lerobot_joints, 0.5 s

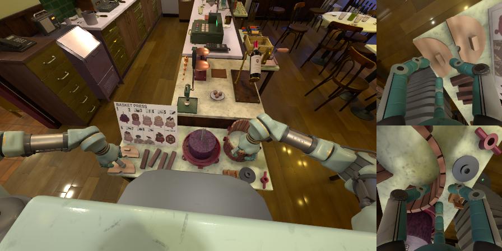R joints 49 47 -71 115 -155 108 42, 400 -231 760, 0 0 -100, -97 23 0, 42, tips 0 -29 146, 25 15 147, -25 15 147. L joints 64 73 -107 119 -139 68 42, 310 382 726, 0 -1 -100, 100 8 0, 47, tips 0 32 147, 27 -16 146, -27 -16 146. Torso joints 364. Base. Head 5 54. Camera 97 8 1388, 58 5 -81, 9 -100 0
{"right_j1.pos": 48.5, "right_j2.pos": 47.3, "right_j3.pos": -71.5, "right_j4.pos": 114.6, "right_j5.pos": -155.1, "right_j6.pos": 108.3, "right_j7.pos": 41.9, "right_grip.pos": 29, "right_thumb_x.pos": 0.0, "right_thumb_y.pos": -29.2, "right_thumb_z.pos": 146.4, "right_index_x.pos": 24.7, "right_index_y.pos": 14.6, "right_index_z.pos": 146.8, "right_middle_x.pos": -24.6, "right_middle_y.pos": 14.6, "right_middle_z.pos": 146.8, "left_j1.pos": 64.3, "left_j2.pos": 73.2, "left_j3.pos": -107.4, "left_j4.pos": 119.0, "left_j5.pos": -139.2, "left_j6.pos": 68.4, "left_j7.pos": 41.5, "left_grip.pos": 33, "left_thumb_x.pos": 0.0, "left_thumb_y.pos": 32.0, "left_thumb_z.pos": 146.7, "left_index_x.pos": 27.0, "left_index_y.pos": -15.5, "left_index_z.pos": 146.1, "left_middle_x.pos": -26.9, "left_middle_y.pos": -15.5, "left_middle_z.pos": 146.1, "t1.pos": 363.8, "forward.pos": 0.0, "left.pos": 0.0, "turn_left.pos": 0.0, "pan.pos": 5.4, "tilt.pos": 54.1}

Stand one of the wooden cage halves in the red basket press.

{"right_j1.pos": 48.5, "right_j2.pos": 47.3, "right_j3.pos": -71.5, "right_j4.pos": 114.6, "right_j5.pos": -155.1, "right_j6.pos": 108.3, "right_j7.pos": 41.9, "right_grip.pos": 6, "right_thumb_x.pos": 0.0, "right_thumb_y.pos": -3.2, "right_thumb_z.pos": 143.7, "right_index_x.pos": 14.2, "right_index_y.pos": 8.3, "right_index_z.pos": 146.9, "right_middle_x.pos": -14.1, "right_middle_y.pos": 8.3, "right_middle_z.pos": 146.9, "left_j1.pos": 64.3, "left_j2.pos": 73.2, "left_j3.pos": -107.4, "left_j4.pos": 119.0, "left_j5.pos": -139.2, "left_j6.pos": 68.4, "left_j7.pos": 41.5, "left_grip.pos": 33, "left_thumb_x.pos": 0.0, "left_thumb_y.pos": 32.2, "left_thumb_z.pos": 146.7, "left_index_x.pos": 27.3, "left_index_y.pos": -15.7, "left_index_z.pos": 146.2, "left_middle_x.pos": -27.3, "left_middle_y.pos": -15.7, "left_middle_z.pos": 146.2, "t1.pos": 363.8, "forward.pos": 0.1, "left.pos": -0.2, "turn_left.pos": 0.0, "pan.pos": 5.4, "tilt.pos": 54.1}
